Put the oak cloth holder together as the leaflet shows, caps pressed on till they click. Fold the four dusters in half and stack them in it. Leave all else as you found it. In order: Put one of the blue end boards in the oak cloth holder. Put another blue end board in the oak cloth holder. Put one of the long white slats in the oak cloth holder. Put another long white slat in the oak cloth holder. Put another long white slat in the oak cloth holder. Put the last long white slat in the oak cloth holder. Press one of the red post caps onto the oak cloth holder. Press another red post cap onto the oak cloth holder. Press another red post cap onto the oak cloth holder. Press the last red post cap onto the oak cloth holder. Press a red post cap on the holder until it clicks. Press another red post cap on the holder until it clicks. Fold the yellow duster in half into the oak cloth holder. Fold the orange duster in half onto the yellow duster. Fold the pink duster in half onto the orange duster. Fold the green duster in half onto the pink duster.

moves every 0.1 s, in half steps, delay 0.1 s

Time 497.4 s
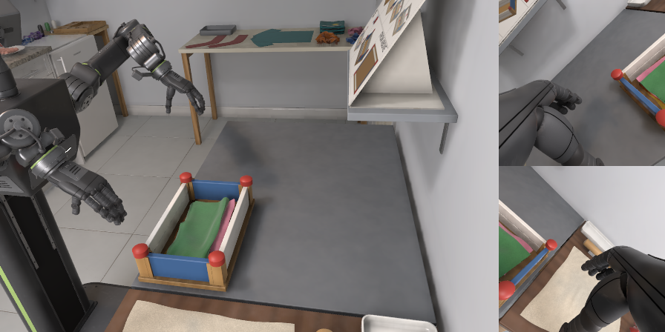C532 R420612400500600500598500480080t512490603i518588605m503590605r490590602l477588585e342576352 L445613517500600500402500521081t513510603i518411604m503410605r489410602l476412586e395574594

hold
hold
hold
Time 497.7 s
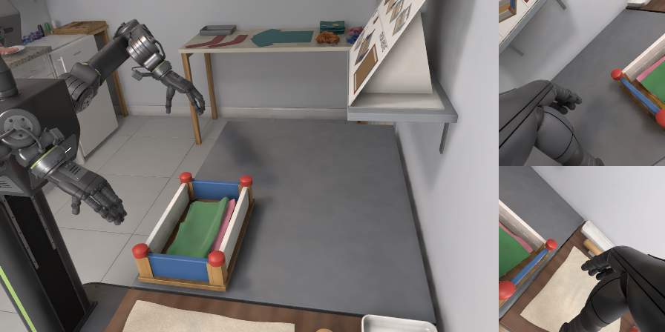C532 R420612400500600500598500480080t512490603i518588605m503590605r490590602l477588585e342576352 L445613517500600500402500521081t513510603i518411604m503410605r489410602l476412586e395574594

done
